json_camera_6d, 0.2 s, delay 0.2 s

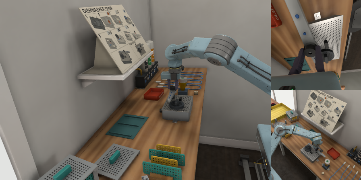R 226 -16 1174, 10 92 39, 93 5 -37, 29. Camera 572, -9 -92 -37
{"arm": {"position": [0.226, -0.016, 1.174], "rotation": [0.359, -0.399, 0.843, 0.927, 0.052, -0.370], "gripper": 0.029}}

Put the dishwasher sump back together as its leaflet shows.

{"arm": {"position": [0.216, -0.012, 1.165], "rotation": [0.895, -0.263, 0.360, 0.430, 0.302, -0.851], "gripper": 0.019}}
